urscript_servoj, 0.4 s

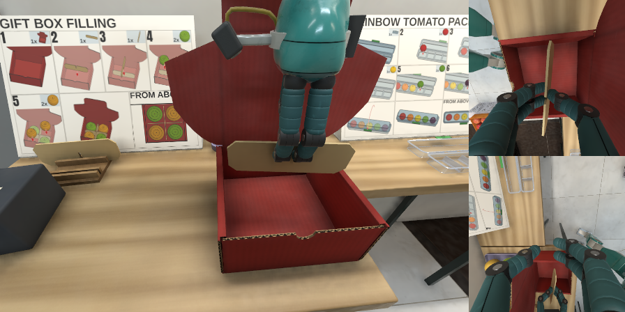R joints 92 63 -65 101 94 -90 -147, 496 -187 254, 9 5 -99, -90 -42 -10, 20, tips 0 -19 146, 12 18 147, -12 18 147. L joints 88 40 -73 108 -96 87 102, 395 34 138, -1 -3 -100, 96 28 -2, 0, tips 0 8 145, 12 -7 146, -12 -7 145. Torso joints 470. Base. Head 20 37. Camera 189 30 274, 75 27 -61, 34 -94 0
servoj([1.6099, 1.1063, -1.1314, 1.7618, 1.6347, -1.5754, -2.5581]) # right
rq_move(215) # right
set_thumb([0.000, -0.019, 0.146]) # right
set_index([0.012, 0.018, 0.147]) # right
set_middle([-0.012, 0.018, 0.147]) # right
servoj([1.5312, 0.7041, -1.2664, 1.8906, -1.6748, 1.5172, 1.7837]) # left
rq_move(255) # left
set_thumb([0.000, 0.008, 0.145]) # left
set_index([0.012, -0.007, 0.146]) # left
set_middle([-0.012, -0.007, 0.145]) # left
set_torso([0.470])
set_base([0.000, 0.000, 0.0000])
set_head([0.3495, 0.6505])

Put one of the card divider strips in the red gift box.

set_thumb([0.000, -0.020, 0.145]) # right
servoj([1.5266, 0.6930, -1.2619, 1.8496, -1.6651, 1.5244, 1.8889]) # left
set_thumb([0.000, -0.004, 0.139]) # left
set_index([0.012, 0.001, 0.142]) # left
set_middle([-0.012, -0.001, 0.143]) # left
set_base([0.000, 0.000, 0.0001])
set_head([0.3492, 0.6481])
